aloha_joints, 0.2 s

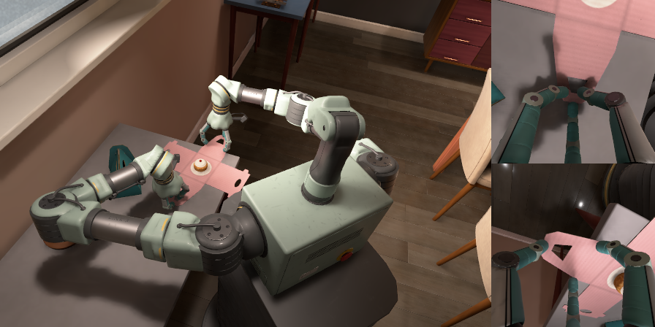R joints 78 11 -79 62 -136 109 68, 594 -49 803, -5 6 -100, -59 80 8, 82, tips 0 -51 147, 41 24 146, -42 24 147. L joints 82 54 -97 127 -131 84 -51, 414 201 801, 13 -17 -98, -22 -97 14, 19, tips 0 16 146, 14 -8 147, -17 -11 148. Torso joints 290. Base. Camera -257 374 1751, 55 -37 -75, -47 -88 8
[1.432, 0.948, -1.694, 2.221, -2.287, 1.461, -0.891, 0.14, 0.000, 0.016, 0.146, 0.014, -0.008, 0.147, -0.017, -0.011, 0.148, 1.355, 0.192, -1.387, 1.078, -2.366, 1.911, 1.181, 0.58, 0.000, -0.051, 0.147, 0.041, 0.024, 0.146, -0.042, 0.024, 0.147, 0.290, 0.000, 0.000, 0.000]

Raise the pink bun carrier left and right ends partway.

[1.462, 0.948, -1.681, 2.230, -2.262, 1.483, -0.898, 0.12, 0.000, 0.016, 0.147, 0.015, -0.009, 0.147, -0.014, -0.008, 0.146, 1.376, 0.198, -1.367, 1.053, -2.317, 1.938, 1.137, 0.56, 0.000, -0.046, 0.146, 0.042, 0.024, 0.146, -0.041, 0.024, 0.147, 0.291, 0.000, 0.000, 0.000]
